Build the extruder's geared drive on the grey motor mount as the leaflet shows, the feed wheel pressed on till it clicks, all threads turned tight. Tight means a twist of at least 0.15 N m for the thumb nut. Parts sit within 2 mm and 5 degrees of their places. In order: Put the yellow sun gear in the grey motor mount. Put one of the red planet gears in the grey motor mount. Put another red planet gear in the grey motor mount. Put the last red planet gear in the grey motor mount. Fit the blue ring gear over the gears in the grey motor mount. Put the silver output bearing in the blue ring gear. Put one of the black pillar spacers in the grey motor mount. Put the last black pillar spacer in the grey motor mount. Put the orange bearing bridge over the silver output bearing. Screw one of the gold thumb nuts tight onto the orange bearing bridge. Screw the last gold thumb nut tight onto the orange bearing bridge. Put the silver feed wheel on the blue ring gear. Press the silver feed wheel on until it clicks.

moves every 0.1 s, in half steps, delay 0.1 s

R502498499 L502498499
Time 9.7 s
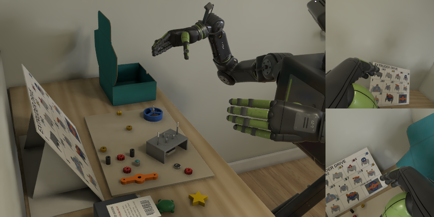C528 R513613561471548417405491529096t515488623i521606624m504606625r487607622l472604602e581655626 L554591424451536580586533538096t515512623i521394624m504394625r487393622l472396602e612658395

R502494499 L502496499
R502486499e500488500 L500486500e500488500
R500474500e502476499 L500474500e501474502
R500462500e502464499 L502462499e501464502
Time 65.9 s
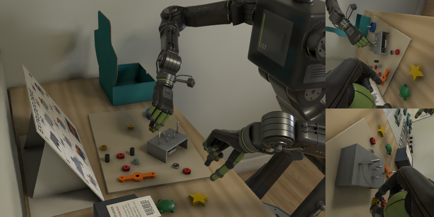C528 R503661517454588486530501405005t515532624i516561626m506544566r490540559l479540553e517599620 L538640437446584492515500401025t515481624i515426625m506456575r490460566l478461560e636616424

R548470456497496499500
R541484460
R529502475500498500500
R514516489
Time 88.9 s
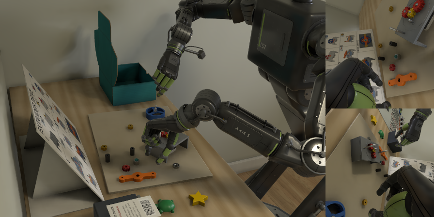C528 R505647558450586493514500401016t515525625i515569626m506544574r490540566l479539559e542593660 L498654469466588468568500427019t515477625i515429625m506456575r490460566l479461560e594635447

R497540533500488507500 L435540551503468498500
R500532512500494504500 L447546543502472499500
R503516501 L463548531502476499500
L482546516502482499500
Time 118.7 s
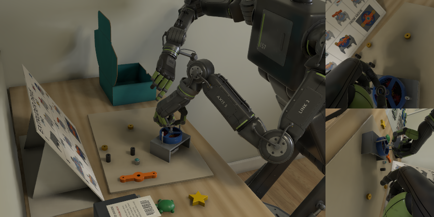C528 R503651561447584488522500403057t515498624i515596626m506543574r490540566l479539559e542593660 L515655508516599507599484501008t518469606i518438608m506456564r490459558l478459552e585642465

L503514498
L502512499
L502512499
L503510498
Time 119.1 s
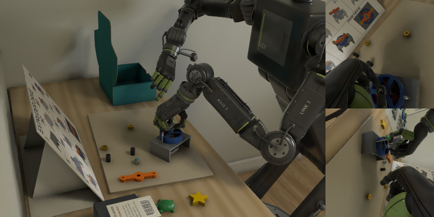C528 R503651561447584488522500403057t515498624i515596626m506543574r490540566l479539559e542593660 L515658508516599507599484501008t518469606i518438608m506456564r490459558l478459552e587642465

L503506498
hold
hold
Lt500499499r499499500
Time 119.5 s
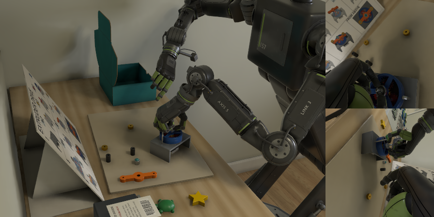C528 R503651561447584488522500403057t515498624i515596626m506543574r490540566l479539559e542593660 L515659508515599507599485501008t518469606i518438608m506456564r490459557l478459552e588643465

Lt500499500i500502499r500499500
Lt500501500i500499500r501500500
Lt500503500i500497500r501500500
Lt499505500i499495500
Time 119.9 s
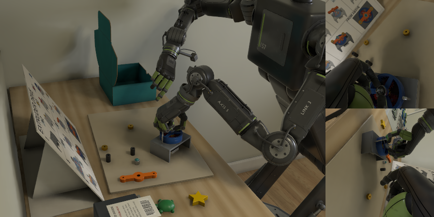C528 R503651561447584488522500403057t515498624i515596626m506543574r490540566l479539559e542593660 L515659508515599507599485501008t518470607i518438608m506456564r491458557l478459552e588643465

hold
Lt500502500
Li500499500r499500501
hold
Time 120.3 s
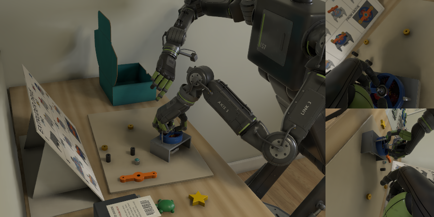C528 R503651561447584488522500403057t515498624i515596626m506543574r490540566l479539559e542593660 L515660508515599507599485501015t517475607i517433608m506456564r491459557l478459552e588643465

hold
hold
hold
L502478499
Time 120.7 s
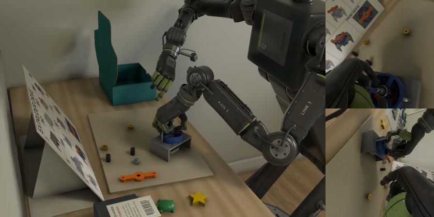C528 R503651561447584488522500403057t515498624i515596626m506543574r490540566l479539559e542593660 L515660508515599507599484501016t518475607i517433608m506456564r490459558l478459552e588643465

L499456498500502500500
L481448496497506502500m500501504r500500502l500501501
L464452492495512503500m500500506r500502503l500500503
L454462491492514503500m500501507r500501506l500501504e452452481
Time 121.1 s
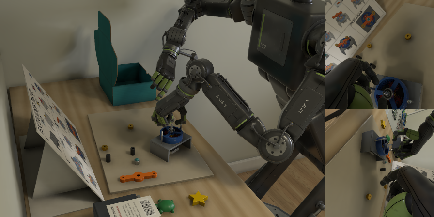C528 R503651561447584488522500403057t515498624i515596626m506543574r490540566l479539559e542593660 L513653507515599506599485499015t518475607i517432608m506456565r490459558l478459552e583640465

L453474489493512504500m500500505l500501502e459452476
L472486489497506502500m500500504l500500502
Lr500500502l501501503
L503496501r500500502
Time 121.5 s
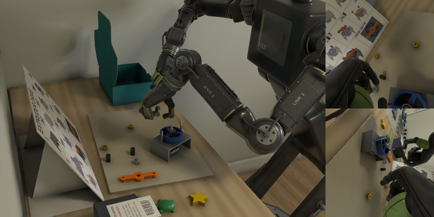C528 R502651561447584488522500403057t515498624i515596626m506543574r490540566l479539559e542593660 L504647505514599500599486492015t518475607i517432608m506456573r490460564l478460556e575632462

Ll501501503
L502498499i500499500l500500501
Lt500502504i499496506
Lt500512513i497485515
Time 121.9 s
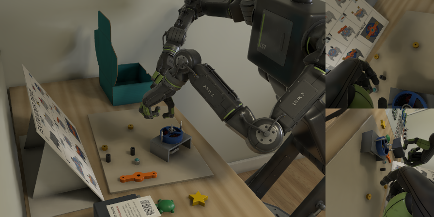C528 R503651561447584488522500403057t515498624i515596626m506543574r490540566l479539559e542593660 L504647506514599500599486492016t518475607i517432608m506456574r490460566l479461559e575632462

Lt500525517i498472516
Lt500531512i499469508
Lt500526503i501480501l500500501
Lt498514499i501492499
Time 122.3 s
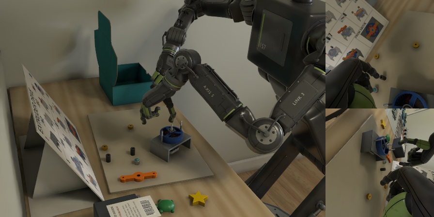C528 R503651561447584488522500403057t515498624i515596626m506543574r490540566l479539559e542593660 L504647506514599500599486492054t518498624i514403625m506456574r490460566l479461559e575632462

hold
Li500499500
L501496497498502501500t499493501i500505501
L485484495493512504500t499485501i500512501
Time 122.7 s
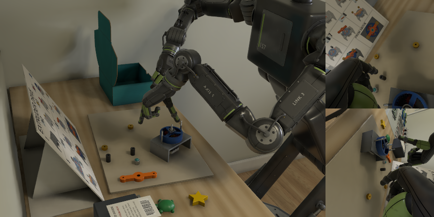C528 R503651561447584488522500403057t515498624i515596626m506543574r490540566l479539559e542593660 L504647506514599500599486492071t516512623i515396624m506456574r490460566l478461560e575632462

L467474493488522507500t500485501i500515501
L452480492488528510500t500490501i500512500
L444496490486530511500i500511500
L449516490484530512500t500498498i500512500
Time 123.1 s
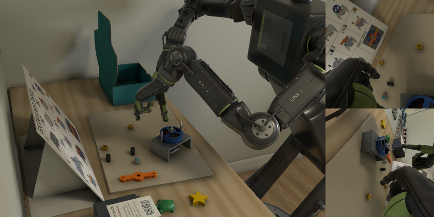C528 R503651561447584488522500403057t515498624i515596626m506543574r490540566l479539559e542593660 L497644504508599491597490479047t516496626i515411625m506456574r490460566l478461560e571627462

L460536490484528515500t500492499i500512500
L474554493485528517500t500490500i500512500
L488564496485528517500t500489500i500510500
L496564498485528517500t500489500i500505500
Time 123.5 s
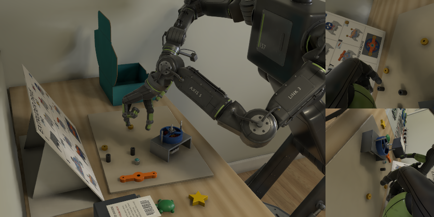C528 R503651561447584488522500403057t515498624i515596626m506543574r490540566l479539559e542593660 L486653502493597477590496456031t515488625i515428626m506456574r490460566l478461560e572628461

L502562499485526517500t500490500i500504500
L503552501490518514500t500494500i500501500
L504540500495510508500t500498500i500506499m500500499r500500499l500500499
L503520498t500496500i500501500m500500501r500500501l501500500
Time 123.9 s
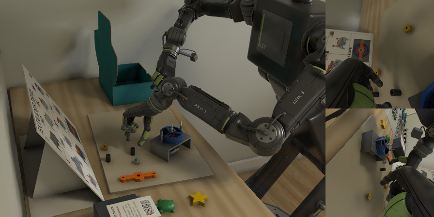C528 R503651561447584488522500403057t515498624i515596626m506543574r490540566l479539559e542593660 L485664502480593470582500443019t515478625i516432626m506456574r490460566l478461560e576631460

L502506499t500497499i500503499m500501500r499500500
L502498499500500500500t500492498i500506498m500500497r500500498l500500498
Lt499499500i499498500m500499500r500499500l500501500
Lm500500501r500500501l500500501
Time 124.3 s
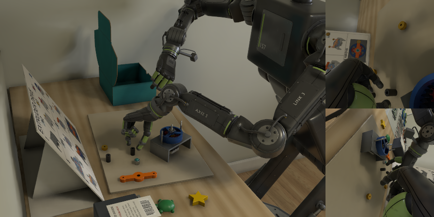C528 R503651561447584488522500403057t515498624i515596626m506543574r490540566l479539559e542593660 L485667502478593470581500442010t515472623i516438624m506457572r490460565l479461559e577632460

Lt500502501m500500502l500500501
L502502499
L501512502
L501518502
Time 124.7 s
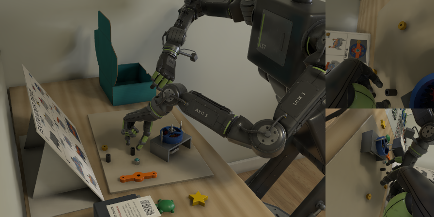C528 R503651561447584488522500403057t515498624i515596626m506543574r490540566l479539559e542593660 L485667501478593470581500442014t515474624i515433625m506456574r490460566l478461560e577632460

L500514500
L502506499
L502502499
hold
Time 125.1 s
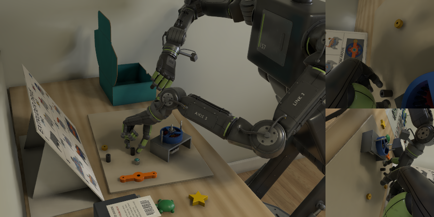C528 R503651561447584488522500403057t515498624i515596626m506543574r490540566l479539559e542593660 L485671502478593470581500442014t515474624i515433625m506456574r490460566l478461560e578633461

hold
hold
Lt500494500i500504500
hold
Lt500494500i501505500
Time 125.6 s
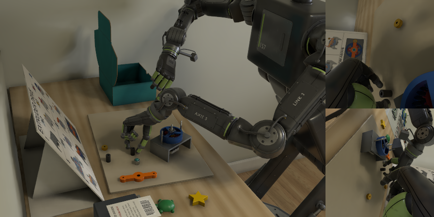C528 R503651561447584488522500403057t515498624i515596626m506543574r490540566l479539559e542593660 L485671502478593470581500442011t515471624i515434625m506456574r490460566l478461560e578633461

Lt500495500i501505500
Lt500496500i501505500
Lt500496500i500505500
Lt500498499i500502499
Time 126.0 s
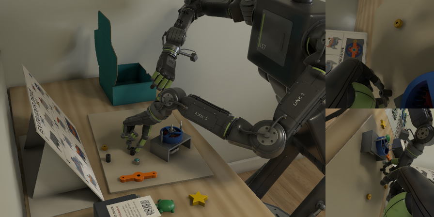C528 R503651561447584488522500403057t515498624i515596626m506543574r490540566l479539559e542593660 L485671502478593470581500442003t515466625i516439626m506456574r490460566l478461560e578633461

Lt500494498i500505498m500500498r500500498l501500498
Li501505498m500500497r500500497
Lt501494498m500500497r500500497l501500497
L503488498i501506499m500500497r500500497
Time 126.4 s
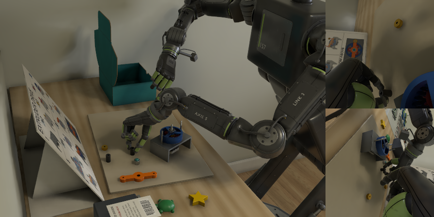C528 R503651561447584488522500403057t515498624i515596626m506543574r490540566l479539559e542593660 L485671502478593470581500442002t515465624i516440625m506456572r490460564l479461557e578633461

L503474498m500500497r500500497l500500498
L511458498500502500500m500500497r500500497l500499498
L525446498500504500500
L539436499500506500500m500500497r500499498l500499498
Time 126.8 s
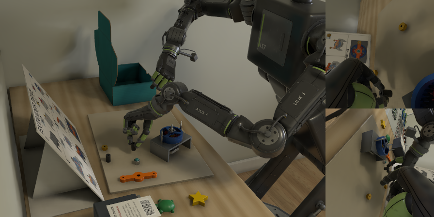C528 R503651561447584488522500403057t515498624i515596626m506543574r490540566l479539559e542593660 L486665502478593470581500441002t515465624i516440626m507456568r490460561l479460555e577632460

L553430497500508500500
L560430498500508500500
L562436497502508499500
L557448497502508499500
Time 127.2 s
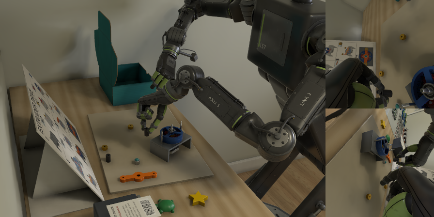C528 R503651561447584487522500403057t515498624i515596626m506543574r490540566l479539559e542593660 L498650502475593471577501436002t515465624i516440626m507456566r490459559l478460554e580630453

L553460497499506498500
L541480498499504498500
L525500498
L513512499502502499500
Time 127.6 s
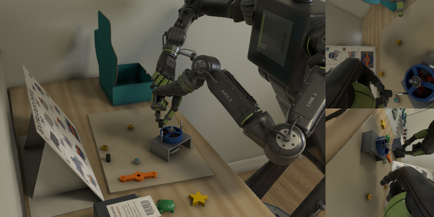C528 R503651561447584488522500403057t515498624i515596626m506543574r490540566l479539559e542593660 L507644501475593472574500433002t515465624i516440626m507456566r490459559l478460554e584628448

hold
hold
hold
hold
L504502500505500504500
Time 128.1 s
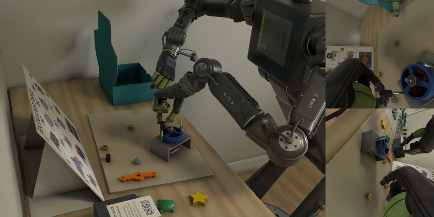C528 R503651561447584488522500403057t515498624i515596626m506543574r490540566l479539559e542593660 L508645501475593473574500433002t515465624i516440626m507456566r490459559l478460554e585629447

L504504500507500507500
L503504498506500506500
L503504498
L502506499
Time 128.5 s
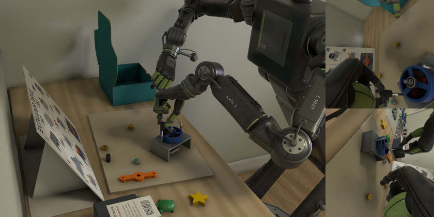C528 R503651561447584488522500403057t515498624i515596626m506543574r490540566l479539559e542593660 L508646501472593476574505433002t515465624i516440626m507456566r490459559l478460554e588631446

L502508499e502498496
L502512499
L503516498
L504518500
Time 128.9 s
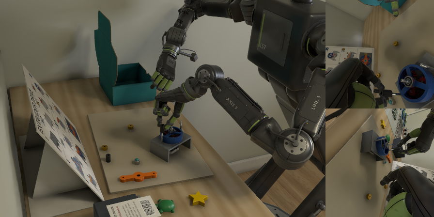C528 R503651561447584488522500403057t515498624i515596626m506543574r490540566l479539559e542593660 L508649501472593476574505433002t515465624i516440626m507456566r490459559l478460554e589630446

L503518501
L502518499
L502518499
L502518499
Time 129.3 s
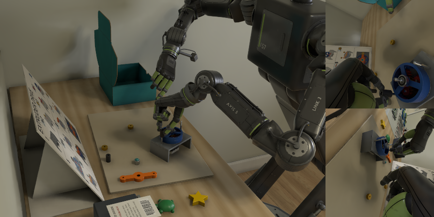C528 R503651561447584488522500403057t515498624i515596626m506543574r490540566l479539559e542593660 L508653501472593476574505433002t515465624i516440626m507456566r490459559l478460554e591632446

L504518500
L504512500
L502506499
L502502499
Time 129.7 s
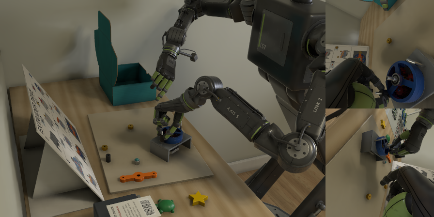C528 R503651561447584488522500403057t515498624i515596626m506543574r490540566l479539559e542593660 L508657501472593476574505433002t515465624i516440626m507456566r490459559l478460554e592633446

hold
hold
Lt501496499i501504498r500499500
Lt500499500i500502500
